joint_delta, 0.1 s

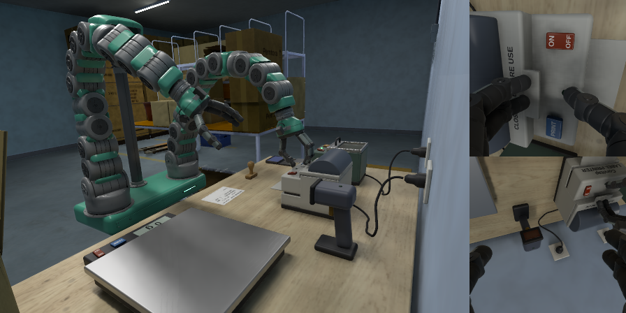R joints 11 -1 -1 28 44 14 -125, 611 -174 283, 66 32 -68, -12 94 32, 116, tips 0 -67 145, 12 66 147, -12 66 147. L joints -13 11 0 16 -3 21 10, 730 63 149, 32 -3 -95, -94 7 -33, 33, tips 0 25 145, 12 -25 146, -12 -26 146. Camera 1009 -758 398, -53 81 -25, 85 53 -5

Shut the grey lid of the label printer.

Rt500500500i500500500m500500500 L500502501500501501499497t500500500i500502501m500505501
